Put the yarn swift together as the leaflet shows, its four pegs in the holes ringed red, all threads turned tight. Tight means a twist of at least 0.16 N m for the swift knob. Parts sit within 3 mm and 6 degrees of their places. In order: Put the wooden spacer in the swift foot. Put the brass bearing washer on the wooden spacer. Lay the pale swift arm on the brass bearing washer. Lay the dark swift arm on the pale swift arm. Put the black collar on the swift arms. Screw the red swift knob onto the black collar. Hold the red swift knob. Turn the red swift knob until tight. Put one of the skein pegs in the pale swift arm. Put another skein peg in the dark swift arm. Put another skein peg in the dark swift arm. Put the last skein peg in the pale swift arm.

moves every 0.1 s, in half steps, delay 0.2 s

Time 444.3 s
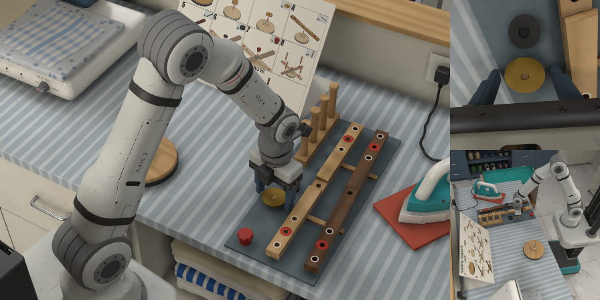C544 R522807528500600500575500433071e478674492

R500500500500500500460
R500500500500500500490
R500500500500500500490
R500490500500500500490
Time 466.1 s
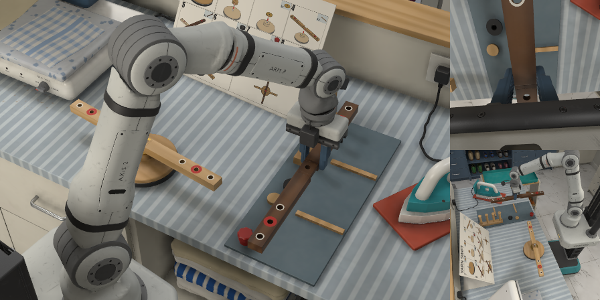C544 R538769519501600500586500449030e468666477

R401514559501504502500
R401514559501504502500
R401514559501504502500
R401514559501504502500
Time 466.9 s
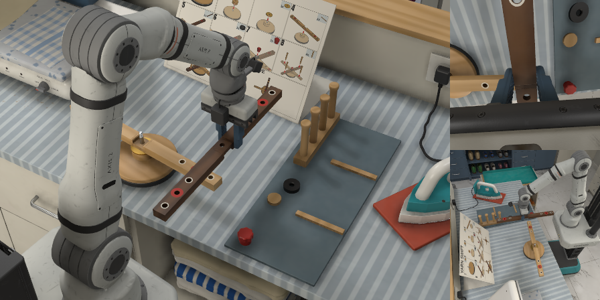C544 R496775542500600500583500444030e452663480

R400514557501504502500
R401516559500504503500
R402514557498504501500
R408512555
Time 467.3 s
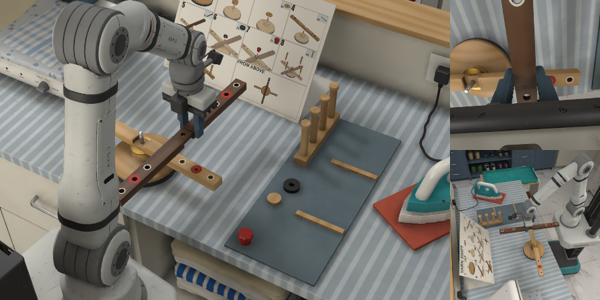C544 R475778553501600500581500441030e447663484

R425510544501502502500
R445508531
R472504517501502502500
hold
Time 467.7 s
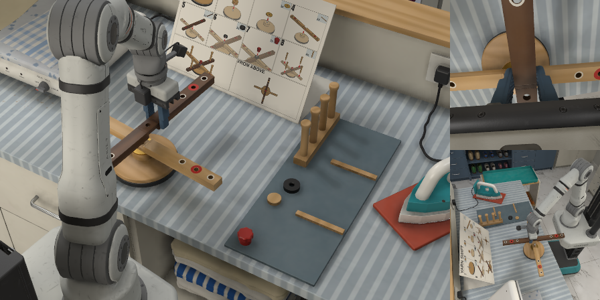C544 R455781564501600500579499439030e442665493

hold
R500498500
R498500501
R500506500
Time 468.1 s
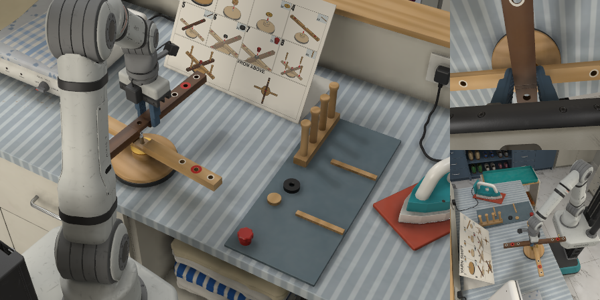C544 R453782566500600500579500439030e442666493

R500514500
R500522500
R500528500
R500536500
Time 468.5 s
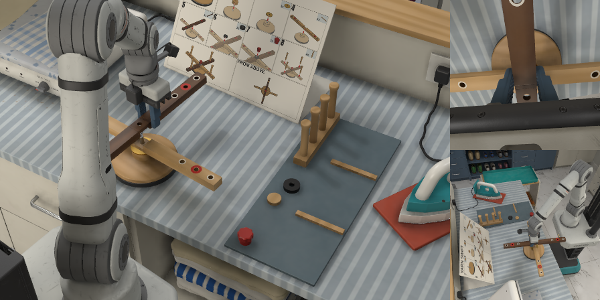C544 R453783566500600500579500439030e442666494

R502544499
R500540500
R500528500
R500512500
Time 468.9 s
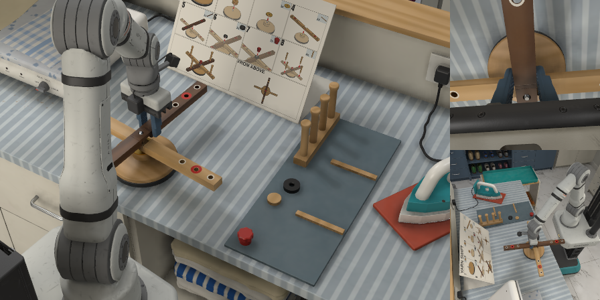C544 R453791566500600500579500439030e443668499

hold
hold
R500502500500498500523
hold
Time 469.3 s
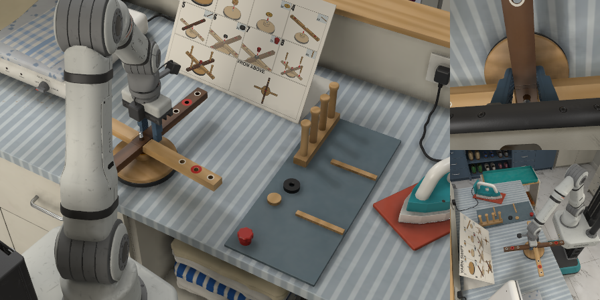C544 R453795566500600500579500439030e443669502

hold
hold
hold
hold
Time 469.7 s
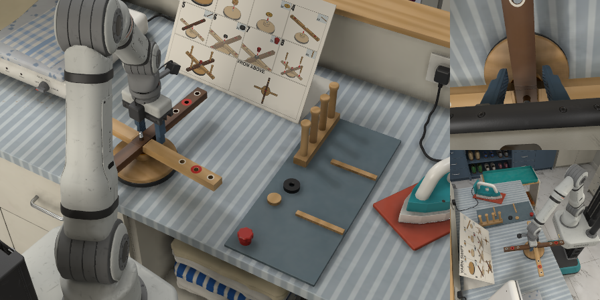C544 R453795566500600500580500439052e444669502

R500488500
R499468498
R505444496
R513424494
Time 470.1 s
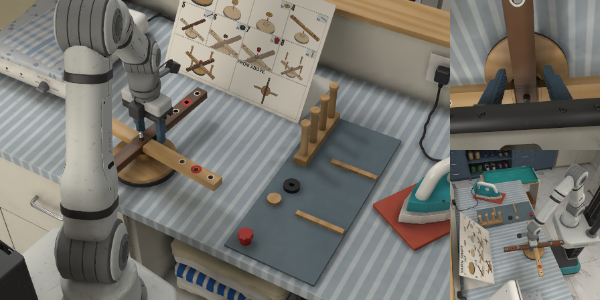C544 R453794566500600500580500439053e443669501

R537432486
R570466472500498500500
R594498464500496500500
R603510462498496501500
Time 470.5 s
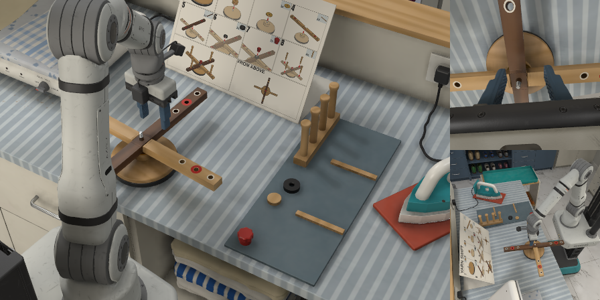C544 R461780563500600501580500440053e444665490

R601510460499496498500
R601510460499494498500
R601510460499494498500
R603510462499496498500
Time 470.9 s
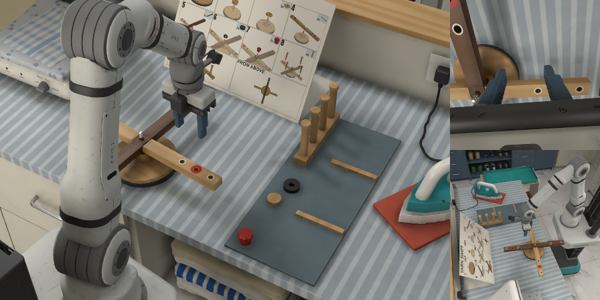C544 R482782555499600500582501443053e451665489

R601512463500496497500
R600516461500496497500
R600520461499494498500
R600526461
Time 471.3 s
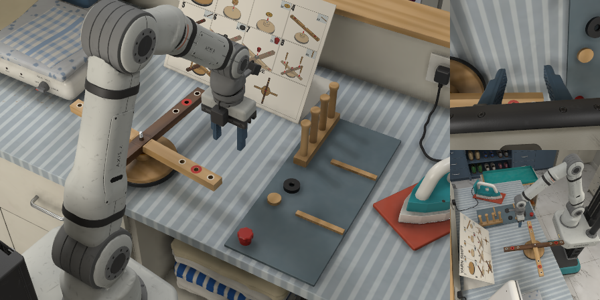C544 R500784548499600500584501445053e458666489

R595530462499496498500
R591534463499496498500
R579532470500496497500
R559526478500496497500
